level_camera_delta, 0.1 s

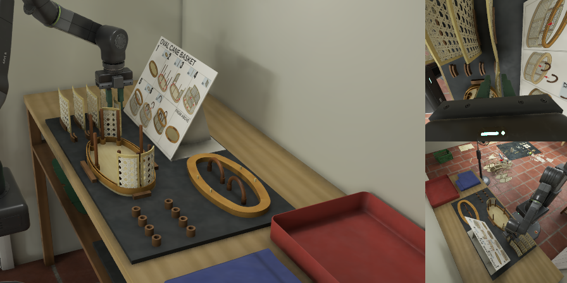R -291 716 1709, 0 100 0, 89 0 46, 24. Base. Camera 824, 2 44 90, 100 -4 0

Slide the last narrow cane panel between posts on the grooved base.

R500505500500500500500 B500500500
